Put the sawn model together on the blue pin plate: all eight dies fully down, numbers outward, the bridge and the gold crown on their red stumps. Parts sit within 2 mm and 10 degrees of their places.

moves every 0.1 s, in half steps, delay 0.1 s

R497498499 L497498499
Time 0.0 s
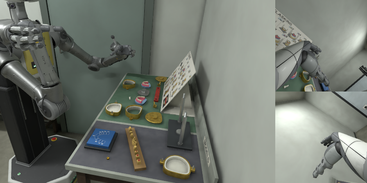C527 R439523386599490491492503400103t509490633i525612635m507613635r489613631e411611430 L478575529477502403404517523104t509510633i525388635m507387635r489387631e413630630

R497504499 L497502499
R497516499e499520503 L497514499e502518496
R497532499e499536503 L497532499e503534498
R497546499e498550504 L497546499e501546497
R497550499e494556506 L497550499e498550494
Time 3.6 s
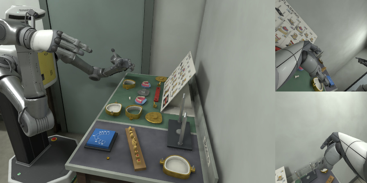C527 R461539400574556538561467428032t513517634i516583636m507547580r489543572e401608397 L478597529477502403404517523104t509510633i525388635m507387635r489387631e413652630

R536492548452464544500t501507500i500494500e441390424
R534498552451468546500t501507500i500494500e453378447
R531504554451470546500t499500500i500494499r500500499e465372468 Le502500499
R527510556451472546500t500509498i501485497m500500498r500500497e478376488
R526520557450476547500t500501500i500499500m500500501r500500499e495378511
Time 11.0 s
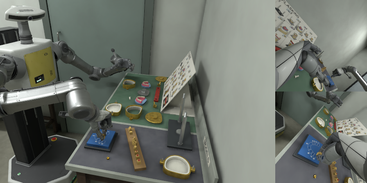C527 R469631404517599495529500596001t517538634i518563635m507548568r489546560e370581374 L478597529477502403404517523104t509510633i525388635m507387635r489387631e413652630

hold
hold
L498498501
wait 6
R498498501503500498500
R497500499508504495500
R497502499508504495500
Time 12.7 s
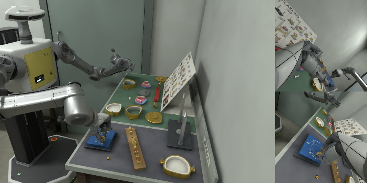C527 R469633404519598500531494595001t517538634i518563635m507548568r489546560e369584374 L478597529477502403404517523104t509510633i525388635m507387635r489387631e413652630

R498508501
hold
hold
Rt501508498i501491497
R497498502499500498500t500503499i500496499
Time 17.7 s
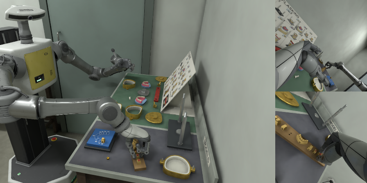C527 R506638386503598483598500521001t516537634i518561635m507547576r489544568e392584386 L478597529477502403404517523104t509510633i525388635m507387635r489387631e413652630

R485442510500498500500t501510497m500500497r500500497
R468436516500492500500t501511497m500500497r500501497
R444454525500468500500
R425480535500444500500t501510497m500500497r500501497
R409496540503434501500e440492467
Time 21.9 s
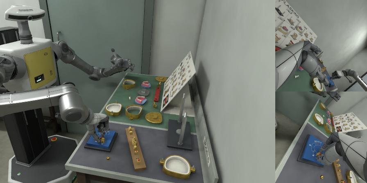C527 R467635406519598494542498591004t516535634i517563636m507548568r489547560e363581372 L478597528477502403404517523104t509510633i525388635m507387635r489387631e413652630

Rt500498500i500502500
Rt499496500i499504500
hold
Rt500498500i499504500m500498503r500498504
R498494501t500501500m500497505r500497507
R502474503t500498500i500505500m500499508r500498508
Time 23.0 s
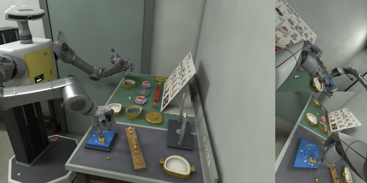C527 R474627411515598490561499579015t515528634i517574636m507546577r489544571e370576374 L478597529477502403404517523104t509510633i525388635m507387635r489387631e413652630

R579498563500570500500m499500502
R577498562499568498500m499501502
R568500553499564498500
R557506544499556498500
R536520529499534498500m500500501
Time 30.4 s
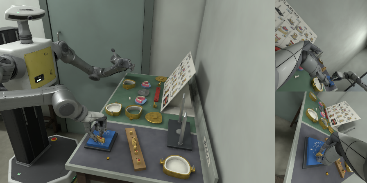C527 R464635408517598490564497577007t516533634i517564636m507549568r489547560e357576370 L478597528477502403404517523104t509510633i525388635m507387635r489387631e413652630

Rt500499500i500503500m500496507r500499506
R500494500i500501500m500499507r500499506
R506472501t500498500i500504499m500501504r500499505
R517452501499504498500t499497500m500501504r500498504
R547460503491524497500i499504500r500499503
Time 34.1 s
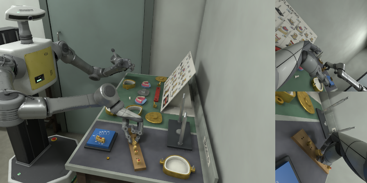C527 R502635407510588454598500521002t516536634i517561635m507548573r489544564e392586386 L478597529477502403404517523104t509510633i525388635m507387635r489387631e413652630

R457436507500508500500
R424454512500520500500t501506499e471472481
R397480515498530501500t501508498i501493498m500500499e463480476
R385496518498534501500t501509498i501492498m500500498r500501499e465490480
R383502519501534502500t501509497i501491497m500501497r500501498e467496483
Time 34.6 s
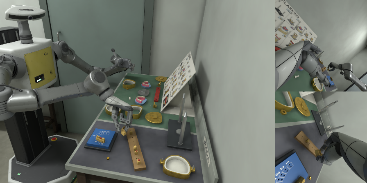C527 R487625410505588453600499508002t516536634i517561635m507548572r489545563e385580381 L478597529477502403404517523104t509510633i525388635m507387635r489387631e413652630

R388506519501532502500t501510497i502489497e471500485
R398514517499528503500t501511497i502488496m500501498r500501498e477504487
R434524510499518503500t501511497m500500498e488510493
R472534504t501511497e499518498
R494526502t501509497i502491496e504514499
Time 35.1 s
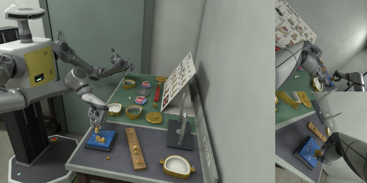C527 R460629414493588453599499483002t516536634i517560636m507549568r489546561e377582377 L477597529477502403404517523104t509510633i525388635m507387635r489387631e413652630

R498508501t501506498i501494498
Rt501505499i501495499m500500502r500499501
Rm500499503r500499502
Rm500499503r500499503
Rm500499502
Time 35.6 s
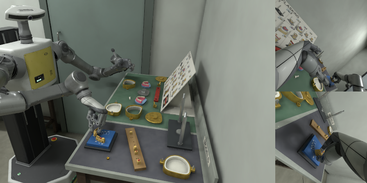C527 R460631414492588453598500483002t516536634i518561636m507548570r489545562e377582377 L478597529477502403404517523104t509510633i525388635m507387635r489387631e413652630

hold
hold
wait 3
R500500500501496494500
R501502497501488487500
R498502497500486486500
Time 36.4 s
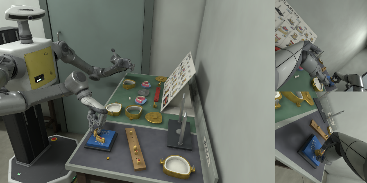C527 R460632414493588454599499484002t516536634i518561636m507547571r489545564e376583377 L478597529477502403404517523104t509510633i525388635m507387635r489387631e413652630

R496502498m500500501
R497504499501496497500
R500508500
R498510501
R498510501
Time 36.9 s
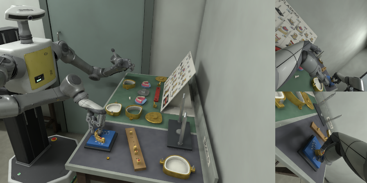C527 R461634413503589454599492491002t516536634i518561636m507547572r489545564e372585375 L478597529477502403404517523104t509510633i525388635m507387635r489387631e413652630

R498506501
R497502499
hold
hold
Rt501504499i500495498
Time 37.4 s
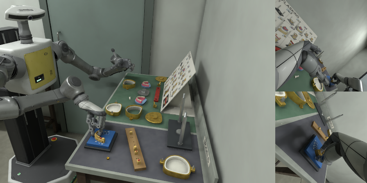C527 R460635413503589454599492491002t516536634i518561636m507547572r489545564e372585375 L478597529477502403404517523104t509510633i525388635m507387635r489387631e413652630

R498500501497502499500t500502499i500498499
Rt500499500i500501500
R498498501
Rt500499500i500501500
Rt500499500i500501500
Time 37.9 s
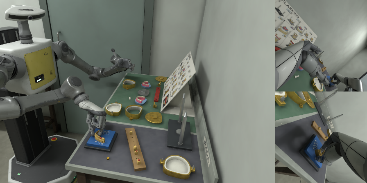C527 R461635414502588453599492490003t516535634i518562636m507547572r489545564e373586375 L478597529477502403404517523104t509510633i525388635m507387635r489387631e413652630

Rt500497500i500502500
Rt499494500i499506500m500500502r500499502
Rt499496500i499507499m500499503r500499504
Rt500498500i499505499m500500506r500499505
R500492500t500501500i499502500r500499505
R502474499t500498500i500503500
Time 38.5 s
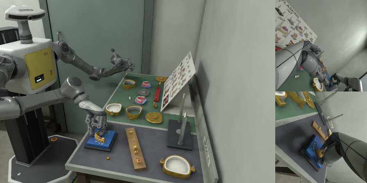C527 R461635414502588453599492490011t515530634i517569635m507547577r489544568e373586375 L478597529477502403404517523104t509510633i525388635m507387635r489387631e413652630

R512456492500498500500t500496500i500504500m499500502r500500502
R547460476504490502500t500497500r500500501
R579474460508482504500r500500501e511480505
R597490451509480506500m500500501e524488511 Le502502496
R602494447511478505500e530498514
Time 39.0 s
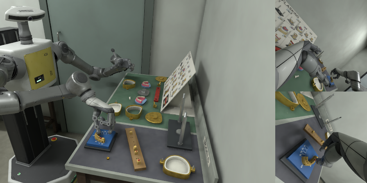C527 R476628406503590457600496500016t515527634i517573635m506547580r489543571e375580376 L478598529477502403404517523104t509510633i525388635m507387635r489387631e414652630

R602494447509478503500e542498520
R599500447509478503500
R597500451508478502500
R584510457507482503500
R553522472504488499500
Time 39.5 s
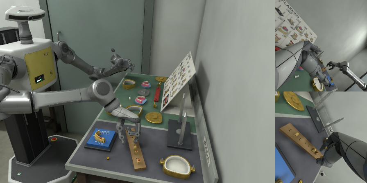C527 R502628393506594466598501519016t515527634i517573635m507547580r489544571e389581383 L478597529477502403404517523104t509510633i525388635m507387635r489387631e413652630

R522528490501496497500
R503520498
R497506499
hold
hold
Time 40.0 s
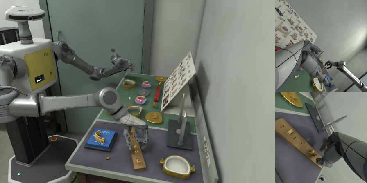C527 R505633392507594466598500520016t515527634i517573635m507547580r489544571e390583385 L478597529477502403404517523104t509510633i525388635m507387635r489387631e413652630

hold
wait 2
R498506501t500502500i499498500
R497516499t501505500i500495500
R497522499
R497520499t501505500i501495500
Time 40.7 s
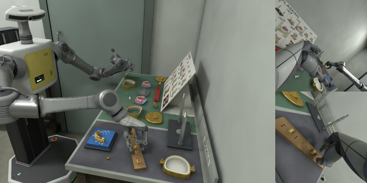C527 R505636392507594466598500520011t515531634i517570636m507547580r489544571e390585385 L478597529477502403404517523104t509510633i525388635m507387635r489387631e413652630

R498512501t500504500i500495500
R498504501t501504500i500495500
R498500501t501504500i500495500
Rt501504500i501494500
Rt501504500i501495500
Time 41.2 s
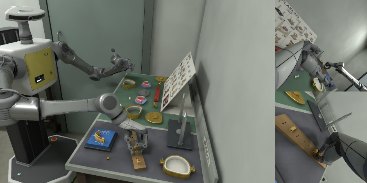C527 R505638392507594466598500520002t516536634i517563636m507547580r489544571e390586385 L478597529477502403404517523104t509510633i525388635m507387635r489387631e413652630

Rt500501499i500498499
Rt501506498i501494497m500500499r500500499
Rt501510497i501490496m500500496r500500497
Rt501512496i502489496
Rt501511497r500500497
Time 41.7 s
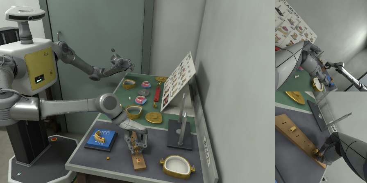C527 R505638392507594466598500520001t516537634i517561635m507547577r489544569e390586385 L478597529477502403404517523104t509510633i525388635m507387635r489387631e413652630

R497494502t501511497m500500497r500500497
R497478502t501510497m500500497r500500497
R495456503t501511497m500500497r500500497
R483440511500506500500t501511497m500500497r500501497
R468440521500518500500e492466496
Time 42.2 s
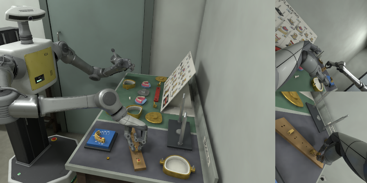C527 R504630393507594466598500519001t516537634i518562635m507547573r489544564e389583384 L478597529477502403404517523104t509510633i525388635m507387635r489387631e413652630

R458460530501542502500t501511497m500500497r500501497
R451480535501562502500
R444496542500574500500t501511497m500500497r500501498
R435498547498576501500
R429498549498576501500
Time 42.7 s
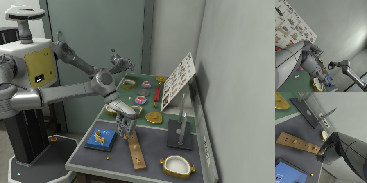C527 R489625403489594468594500465001t516537634i518562635m507547569r489545561e391580385 L478597529477502403404517523104t509510633i525388635m507387635r489387631e413652630

R429498549499576503500t501511497m500501498r499501499e543500532
R431500548499576503500e545488535
R436502545499574503500e539466534
R442504538499568503500e535448535
R450508533499558503500e529446533
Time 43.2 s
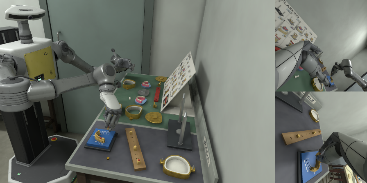C527 R473626414473594481557500418001t516537634i518562635m507548568r488546560e398577391 L478598529477502403404517523104t509510633i525388635m507387635r489387631e413652630

R465522523499536503500e521464525
R479534512e512482514
R491526504e508492509
hold
hold
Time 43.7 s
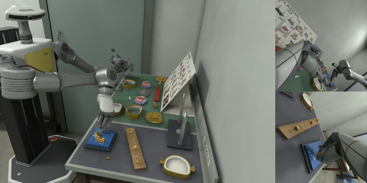C527 R466631418468594487538500408001t516537634i518562635m507548568r488546560e402568395 L478597529477502403404517523104t509510633i525388635m507387635r489387631e413652630

R497498499
R497498499
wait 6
R494498499498502501500
R491498497498506501500e503492505
R489500495496508501500e505488508
R491500497e504488507
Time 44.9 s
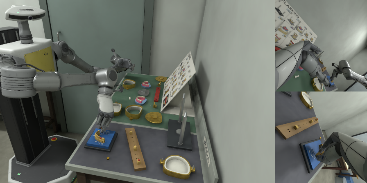C527 R465631417467594486535498406001t516537634i518562635m507548568r488546560e402566396 L478597529477502403404517523104t509510633i525388635m507387635r489387631e413652630

R492502498500502500500e503490505
R493502497e499488503
R494504499e501488504
R497508499e505490508
R498508501e509492511
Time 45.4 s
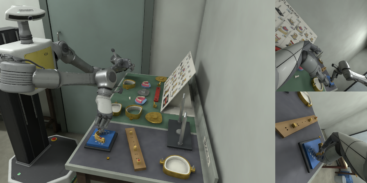C527 R464633417467594487534498406001t516537634i518562635m507548568r488546560e401563396 L478597529477502403404517523104t509510633i525388635m507387635r489387631e413652630

R498510501e508496509
R497510499e508496509
Re503494505
Rt502511496i501490497
hold
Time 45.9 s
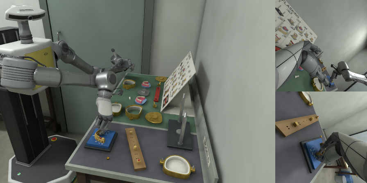C527 R464635417467594487534498406001t516538634i518562635m507548568r488546560e402561398 L478597529477502403404517523104t509510633i525388635m507387635r489387631e413652630

hold
R497500499499500503500t501506498i501494498
Rt500500501i500499499e507490510
R498498501t500499501i501500500
Rt500499500i500501500e507490510
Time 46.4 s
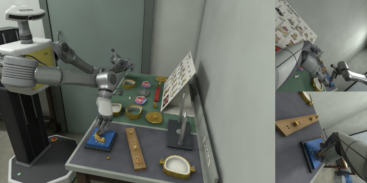C527 R464635417466593486534499406002t516537634i517563635m507548567r488546560e403560398 L478597529477502403404517523104t509510633i525388635m507387635r489387631e413652630

R499498498i500501500
Rt500499500i500501500
Rt499496500i499504500
hold
Ri499504500m500500502r500499503
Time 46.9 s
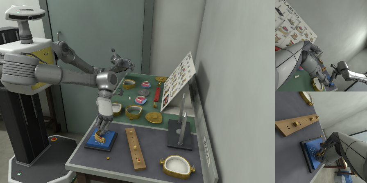C527 R464635417466593486534499406008t516533634i517567636m507548567r488546560e403558399 L478597529477502403404517523104t509510633i525388635m507387635r489387631e413652630

R498494501t500501500i500501500m500497505r501498506e504494507
R501474502t500498500i500504500m500499508r501497507e504468517
R508456502500496500500t499495500i499505500m500499505r501498507e502456521
R522458505500478500500t499495500i499505500m500500503r500499505e498470511
R534476509500456500500m500501504e499492503
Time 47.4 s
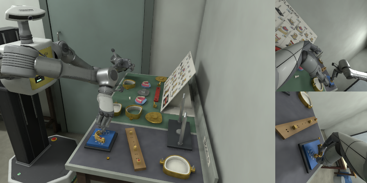C527 R466629418466593485537499407013t515530634i516572636m507547574r490543568e403552402 L478597529477502403404517523104t509510633i525388635m507387635r489387631e413652630

R542490509500440500500r500500502e493500493
R543496507500434500500m500501504e488514482
R545498511500430500500
R549500509500430500500
R552500509502430499500m499500501
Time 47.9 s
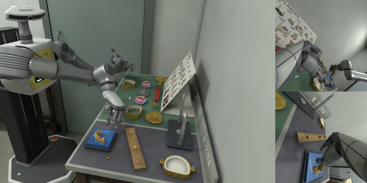C527 R479627420478592469581500442016t515528634i516574636m507547579r490543571e400552399 L478597529477502403404517523104t509510633i525388635m507387635r489387631e413652630

R550500510502430499500
R546500508502430499500e480512477
R542500506502432499500m500500501e482512480
R539502505502436499500e487514484
R537508505502446499500e493516490
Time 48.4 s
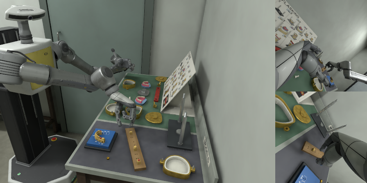C527 R494628422502592462600501507016t515528634i516574636m507547580r490543571e395555393 L478597529477502403404517523104t509510633i525388635m507387635r489387631e413652630

R526520502502468499500
R516530502
R506522501
hold
hold
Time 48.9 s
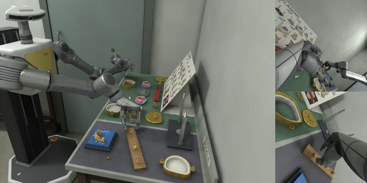C527 R499632422507593463598501521016t515528634i516574636m507547580r490543571e396559393 L478597529477502403404517523104t509510633i525388635m507387635r489387631e413652630

hold
R498500501
hold
hold
hold
R497508499502498499500t500502500i500497500
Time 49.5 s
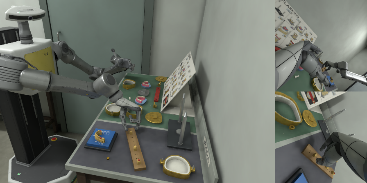C527 R498633423507593463598501520016t515528634i516574636m507547580r490543571e396559393 L478597529477502403404517523104t509510633i525388635m507387635r489387631e413652630

R498518501t501506500i500494500
R498522501i500494500
R498518501t501505500i501493500
R497512499t501504500i501493500
R497506499t501504500i501493500
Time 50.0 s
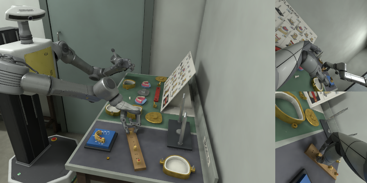C527 R499637423508593464598500521007t516534634i517567636m507547580r490543571e396562392 L478597529477502403404517523104t509510633i525388635m507387635r489387631e413652630

R497502499t501504500i501493500
Rt500502500i500493500
Rt500503499i500495498m500500499
Rt501508497i501492496m500500497r500501498
Rt501513496i502489495r500500497
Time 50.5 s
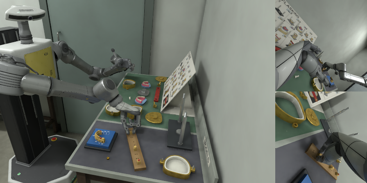C527 R498638423508593464598500521002t516535635i517561636m507547579r490543571e397563392 L478597529477502403404517523104t509510633i525388635m507387635r489387631e413652630

Rt501513496m500500496r500500497
Rt501512496m500500497r500500497
Rt501512496m500500497r500500497
R498494501t501512497m500500497r500500497
R498478501t501511497i502488496m500500497r500500497
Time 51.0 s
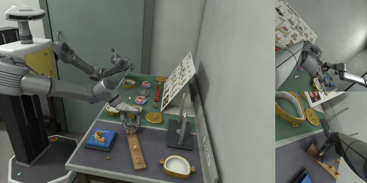C527 R498638423508593464598500521001t516537634i517561636m507548575r490544566e397563392 L478597529477502403404517523104t509510633i525388635m507387635r489387631e413652630

R496460501t501511497m500500497r500501497
R484444498499506498500t501511497m500500497r500501497e489464502
R472440497500514500500t501512497m500500497r500501497
R468456495500536500500t501512497m500500497
R471480495500558500500t501512496i502489496m500500497r499501498
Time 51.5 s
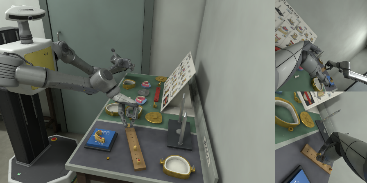C527 R495626422505593463599499513001t516536634i517561636m507548571r490545562e393556392 L478597529477502403404517523104t509510633i525388635m507387635r489387631e413652630

R470494498500570500500t501512496m500501498r499502499e536490534
R466496496498572501500t501512496e536488536
R458498494498572501500t501512496e535492535
R454498492498572501500t501512496e532492534
R456498491498572501500t501512496
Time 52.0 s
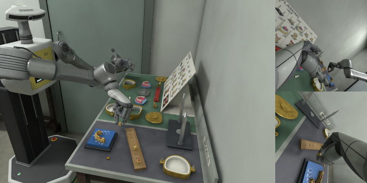C527 R483625421481593469584499447002t516536634i518561636m507549568r489547560e400552399 L478597529477502403404517523104t509510633i525388635m507387635r489387631e413652630

R456500491499572503500t501512496
R458500491499570503500t501512496
R463502491498570501500t501512496
R463506491498564501500t501512496e523498528
R462512494499554503500t501512497e516484528
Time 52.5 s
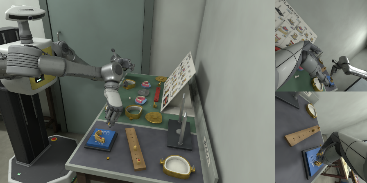C527 R472626419466593486537500407002t516536634i518560636m507549568r489547560e406552405 L478597529477502403404517523104t509510633i525388635m507387635r489387631e413652630

R472522497500532500500t501512497e512492518
R484532498t501512497
R493524497t501513496
R496510498t501513496
Rt501512496
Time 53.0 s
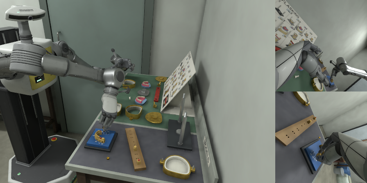C527 R469631419464593491523500403002t516536634i518560635m507549568r489547560e407552407 L478597529477502403404517523104t509510633i525388635m507387635r489387631e413652630

Rt501512496
Rt501512496
Rt501512496
Rt501512496
Rt501512496
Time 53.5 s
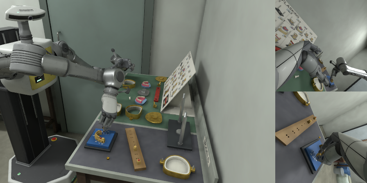C527 R468631419464593491523500403002t516536634i518560635m507549568r489547560e407552406 L478597529477502403404517523104t509510633i525388635m507387635r489387631e413652630

Rt501512496
Rt501512496
Rt501512496
Rt501512497
Rt501512497
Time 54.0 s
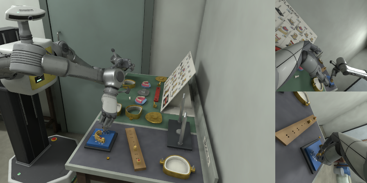C527 R468631419464593491523500403002t516536634i518560635m507549568r489547560e407552406 L478597529477502403404517523104t509510633i525388635m507387635r489387631e413652630

Rt501512497
Rt501513496
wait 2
Rt501512496
hold
R497498499498502501500
R494498499489504498500e513492520
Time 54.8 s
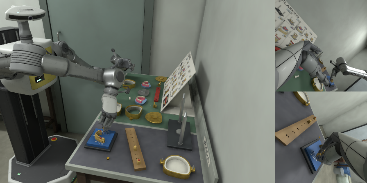C527 R468631419464593491523500403002t516536634i518560635m507549568r489547560e407552407 L478597529477502403404517523104t509510633i525388635m507387635r489387631e413652630

R490498499478508495500e521482536
R488498500481508496500e518486531
R490502499490504499500e510496515
R493504497
R495506496
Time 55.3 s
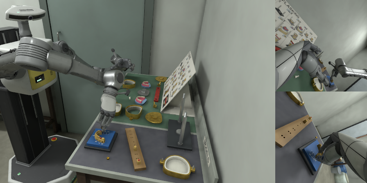C527 R467632418465592481518487403002t516536634i518560635m507549568r489547560e410548412 L478597529477502403404517523104t509510633i525388635m507387635r489387631e413652630

R496508498
R497510499
R498510501
R497510499
R497506499
